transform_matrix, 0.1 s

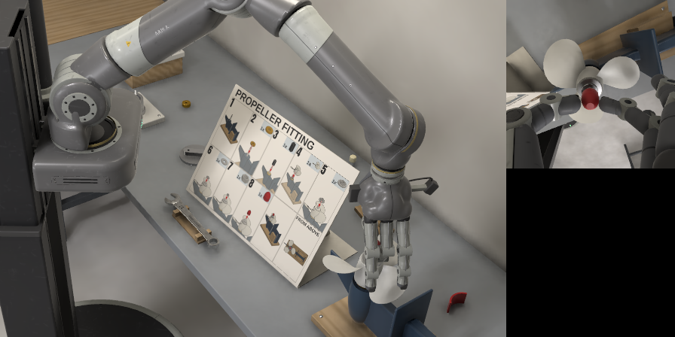R 642 -269 243, 2 -1 -100, 9 -100 1, 23, tips 0 -25 158, 30 94 176, 0 21 161, -30 95 176. Base. Camera 318 -1370 1308, 6 78 -62, 100 -3 5
matrix: 0.995 0.093 0.019 0.642 0.093 -0.996 -0.009 -0.269 0.018 0.010 -1.000 0.243; gripper: 0.023; thumb: 0.000 -0.025 0.158; index: 0.030 0.094 0.176; middle: 0.000 0.021 0.161; ring: -0.030 0.095 0.176
base: 0.000 0.000 0.000

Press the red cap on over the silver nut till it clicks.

matrix: 0.995 0.093 0.019 0.642 0.093 -0.996 -0.009 -0.269 0.018 0.011 -1.000 0.242; gripper: 0.030; thumb: 0.000 -0.028 0.158; index: 0.030 0.109 0.168; middle: 0.000 0.025 0.161; ring: -0.030 0.110 0.168
